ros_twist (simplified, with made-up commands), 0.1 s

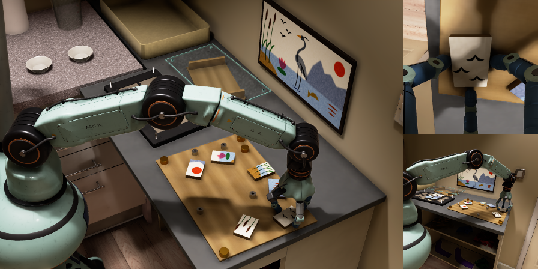R 587 -314 23, 0 1 -100, 25 97 0, 57, tips 0 -37 147, 32 18 146, -32 18 146. Base. Camera -23 -1192 1171, 28 71 -64, 93 -37 0

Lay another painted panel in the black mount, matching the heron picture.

twist: {linear: {x: 0.000, y: 0.000, z: 0.000}, angular: {x: 0.00, y: 0.00, z: 0.00}}
gripper: {position: 0.034}
thumb: {thumb_x: 0.000, thumb_y: 0.014, thumb_z: 0.000}
index: {index_x: 0.000, index_y: 0.000, index_z: 0.000}
middle: {middle_x: 0.000, middle_y: 0.000, middle_z: 0.000}
cmd_vel: {linear: {x: 0.000, y: 0.000}, angular: {z: 0.00}}
